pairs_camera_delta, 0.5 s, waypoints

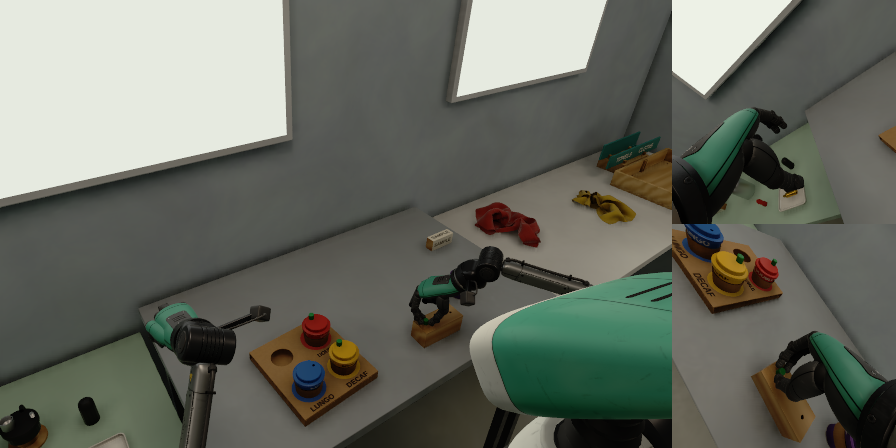R 219 229 1111, -2 84 54, -90 -25 36, 8, tips 16 38 122, 23 61 124, 6 61 124, -10 41 57, -22 40 52. L -275 215 838, -25 64 73, 58 70 -42, 80, tips 15 1 124, 24 -94 125, 7 -94 125, -10 -40 66, -22 -39 59. Base. Camera 852, 3 -84 -54

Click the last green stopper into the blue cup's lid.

R: position x=+0 y=+0 z=+0 rotation rx=+0.0 ry=+0.0 rz=-0.1 grip=+2 thumb thumb_x=-1 thumb_y=-2 thumb_z=+0 index index_x=+0 index_y=+1 index_z=+1 middle middle_x=+0 middle_y=+0 middle_z=-1 ring ring_x=+0 ring_y=+1 ring_z=+3 little little_x=+1 little_y=+0 little_z=+2 | L: position x=+0 y=+0 z=+0 grip=+1 thumb thumb_x=+0 thumb_y=+0 thumb_z=+0 index index_x=+0 index_y=+0 index_z=+0 middle middle_x=+0 middle_y=+0 middle_z=+0 ring ring_x=+0 ring_y=+0 ring_z=+0 little little_x=+1 little_y=+0 little_z=+0 | base forward=+0 left=+0 turn_left=+0.0
